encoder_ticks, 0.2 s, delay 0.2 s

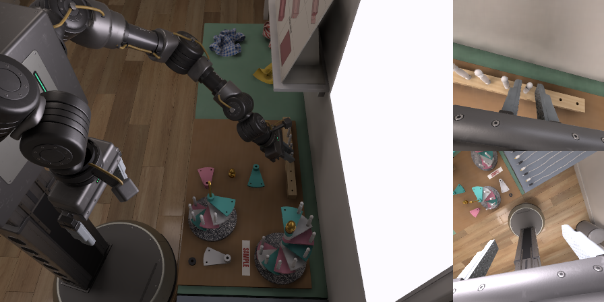R joints 155 14 -125 127 -40 41 -158, 369 -118 575, 0 0 -100, 0 -100 0, 110. L joints 35 40 -61 70 -12 -42 87, 644 421 83, 63 20 -75, 30 -95 0, 24. Torso joints 921. Base. Camera 651 -323 1140, -17 54 -82, 96 29 -1
3806,2209,628,3493,1597,2518,254,110,2448,2505,1358,2846,1912,1570,3032,24,921,0,0,2048

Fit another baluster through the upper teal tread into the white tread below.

3806,2209,628,3493,1597,2518,253,110,2452,2494,1356,2819,1917,1585,3025,0,921,0,0,2048
